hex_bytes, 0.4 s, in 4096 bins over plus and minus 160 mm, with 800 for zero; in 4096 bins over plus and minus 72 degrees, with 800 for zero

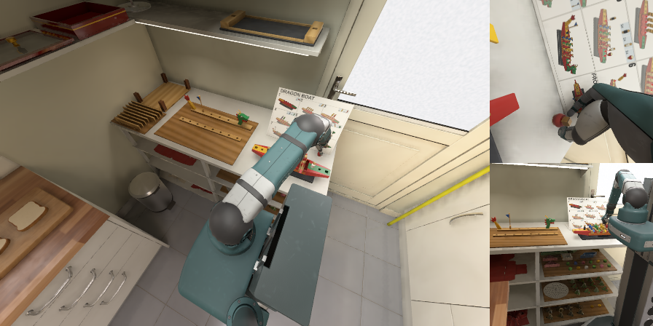R 455 812 653, 40 90 -18, 14 14 98, 14, tips 15 27 124, 15 67 126, 6 44 74. Base. Head -65 55. Camera 1671, 0 82 57, 100 0 0

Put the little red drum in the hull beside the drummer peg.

7F480380C7F57F3809F5580185B80180C7A0801800800800800800800800800
